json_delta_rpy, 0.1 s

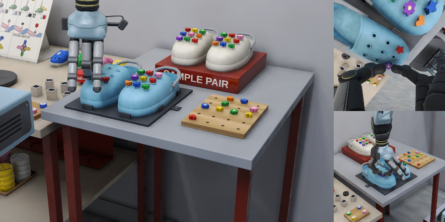R 632 30 926, -1 3 -100, -91 -41 0, 11, tips 0 -20 158, 30 120 160, 0 14 160, -30 120 160. Camera -504 -618 1386, 86 32 -40, 36 -93 1

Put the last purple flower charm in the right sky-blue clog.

{"arm": {"position": {"x": 0.0, "y": 0.0, "z": 0.4}, "thumb": {"thumb_x": 0.0, "thumb_y": -1.5, "thumb_z": 0.5}, "middle": {"middle_x": 0.0, "middle_y": 1.0, "middle_z": 0.5}}}
